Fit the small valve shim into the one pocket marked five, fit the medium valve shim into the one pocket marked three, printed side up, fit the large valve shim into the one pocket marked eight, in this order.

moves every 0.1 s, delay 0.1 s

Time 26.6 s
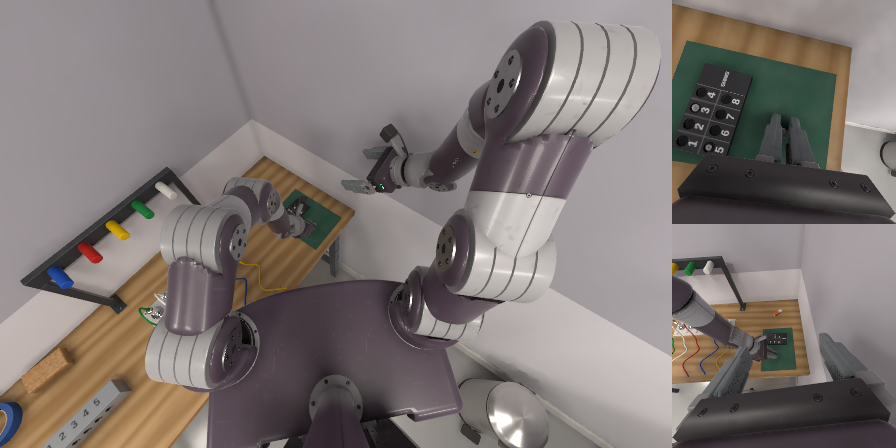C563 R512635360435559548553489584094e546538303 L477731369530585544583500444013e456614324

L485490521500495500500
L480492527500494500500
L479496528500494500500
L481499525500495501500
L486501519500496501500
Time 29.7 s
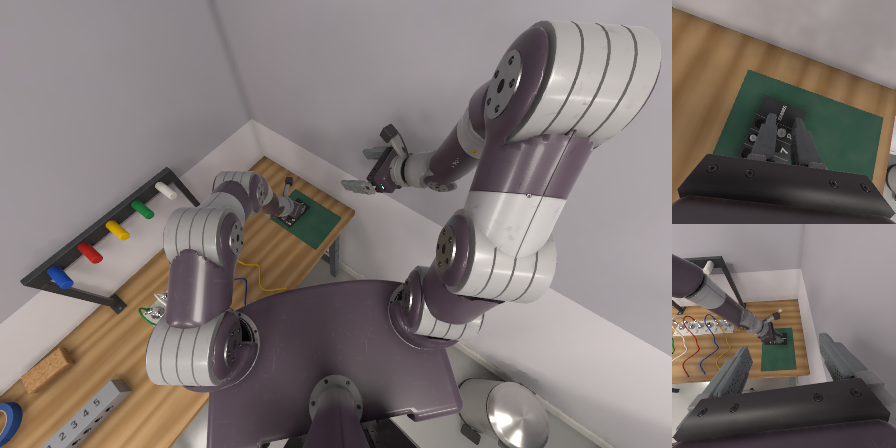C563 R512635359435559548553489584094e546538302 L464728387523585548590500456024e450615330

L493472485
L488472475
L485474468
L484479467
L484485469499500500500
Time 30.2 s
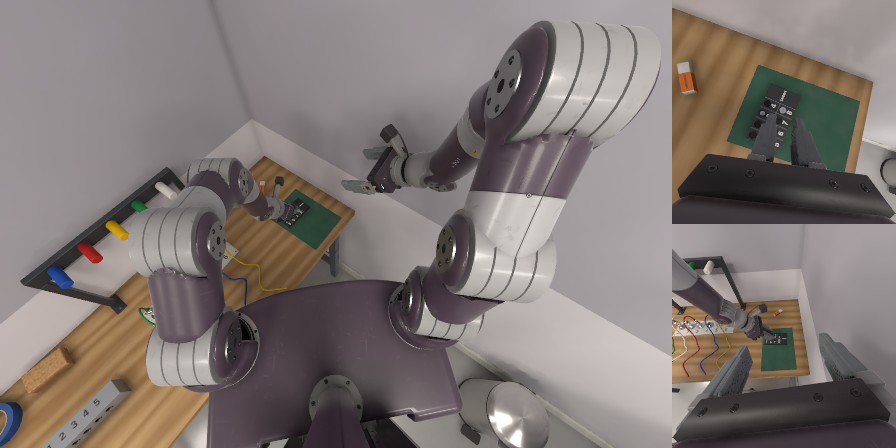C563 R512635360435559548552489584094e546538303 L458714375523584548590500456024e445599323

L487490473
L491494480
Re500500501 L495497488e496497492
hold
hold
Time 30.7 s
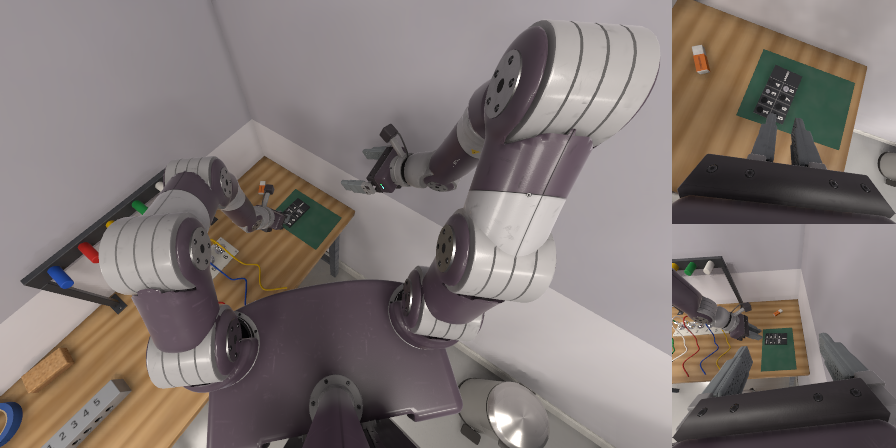C563 R512635360435559548553489584094e546538303 L454711366523585548590500456024e442595319

hold
L500499499
hold
hold
hold
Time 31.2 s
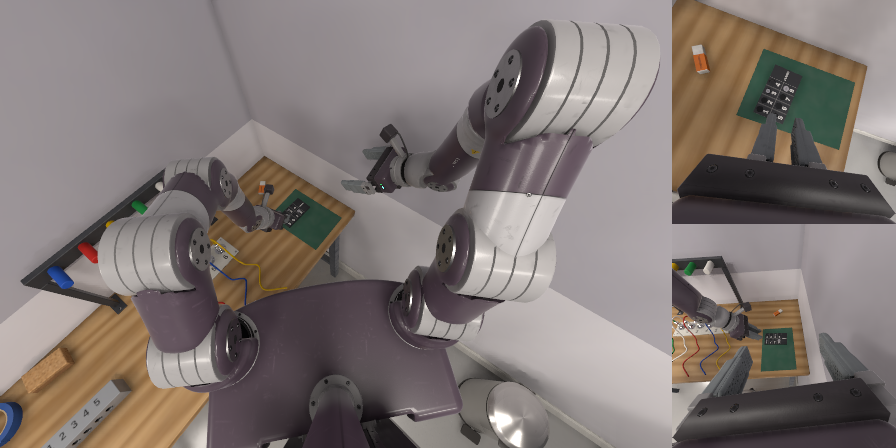C563 R512635360435559548553489584094e546538303 L454711366523585548590500456024e442595319

hold
hold
hold
hold
hold
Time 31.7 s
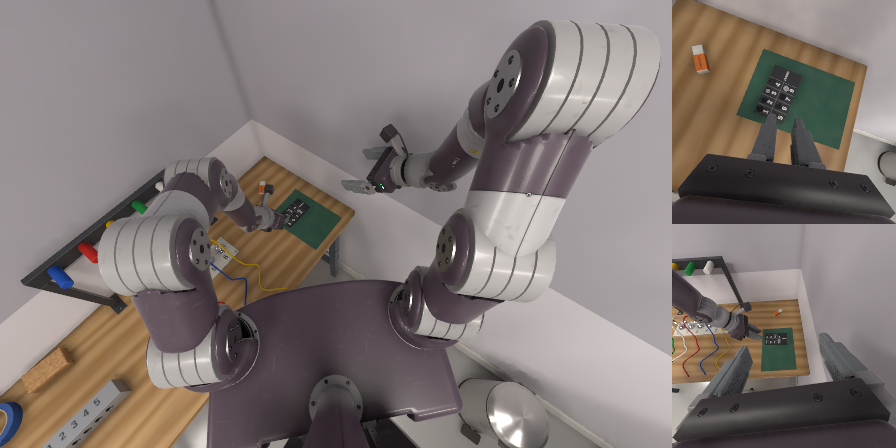C563 R512635360435559548553489584094e546538303 L454711366523585548590500456024e442595319

done
